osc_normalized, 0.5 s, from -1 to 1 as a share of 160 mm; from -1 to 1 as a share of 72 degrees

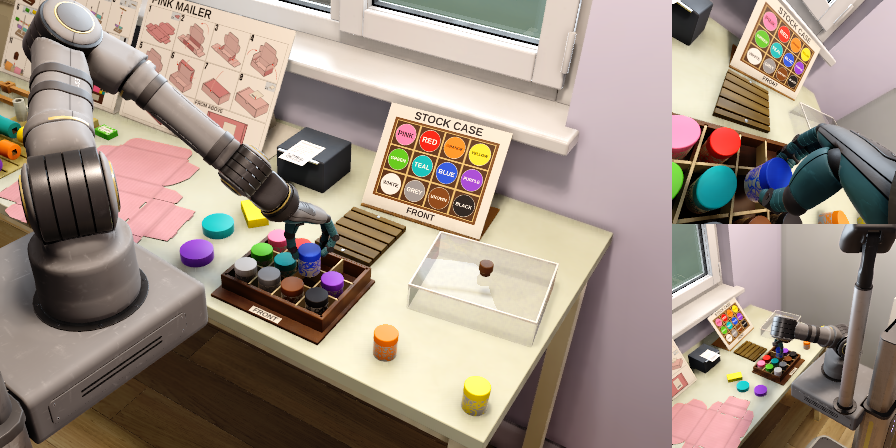R 434 -62 91, 0 -1 -100, 87 -50 1, 33, tips 13 16 104, 18 61 105, 3 61 106. Base. Camera -359 -742 894, 64 50 -58, 63 -78 2

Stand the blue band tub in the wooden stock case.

[-0.008, -0.002, -0.060, 0.002, 0.020, -0.002, 0.55, 0.000, 0.000, 0.000, 0.000, 0.000, 0.000, 0.000, 0.000, 0.000, 0.000, 0.000, 0.000]
